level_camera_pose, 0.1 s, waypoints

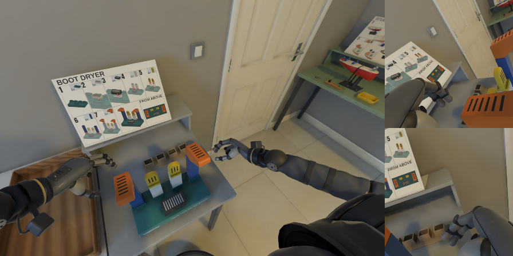R 104 559 381, -81 58 -4, -5 0 100, 28, tips 15 25 125, 24 68 126, 6 68 125, -10 40 66, -22 39 60. L -264 449 217, 25 94 25, -32 32 -89, 70, tips 15 -4 124, 23 -89 125, 6 -89 125, -10 -40 66, -21 -39 60. Base. Camera 750, 0 73 69, 100 0 0
R526640345419558496495500600028t500500500i500500500m500500500r500500500l500500500 L434612304525594525468532411070t500500500i500500500m500500500r500500500l500500500 B500500500

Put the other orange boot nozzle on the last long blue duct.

Ri499500500m499500500l501500499 L430619303537588530497534406071i499500500m499500500l501500500 B500500501
